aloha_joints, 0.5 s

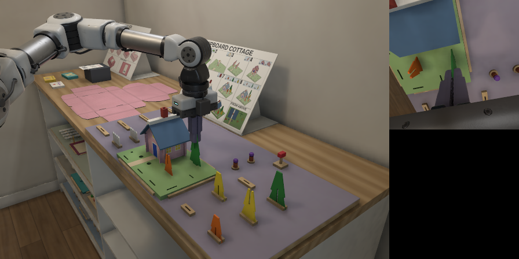R joints -51 102 92 111 80 84 30, 700 -42 112, 0 0 -100, 100 1 0, 2. Torso joints 634. Base. Camera 270 -667 481, 51 75 -42, 82 -57 -1
[-0.888, 1.776, 1.603, 1.946, 1.389, 1.466, 0.516, 0.02, 0.634, 0.000, 0.000, 0.000]

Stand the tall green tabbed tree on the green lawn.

[-0.886, 1.769, 1.614, 1.947, 1.399, 1.459, 0.514, 0.11, 0.634, 0.000, 0.000, 0.000]
